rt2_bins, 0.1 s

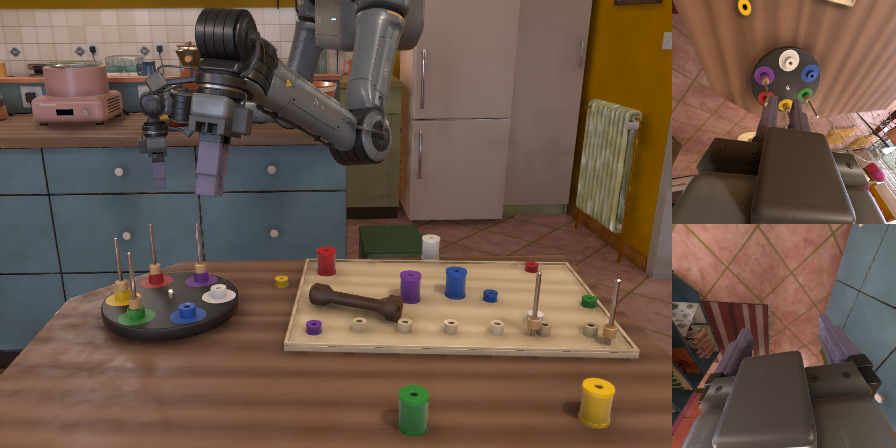R 497 -261 838, 0 0 -100, 0 -100 0, 94. L 425 597 1029, 19 17 -97, 35 91 23, 20. Base. Camera 483 1438 1247, -26 -91 -31, -96 28 -1

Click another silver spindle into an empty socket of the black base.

0 128 128 128 128 128 128 0 112 139 127 135 126 129 201 128 128 128
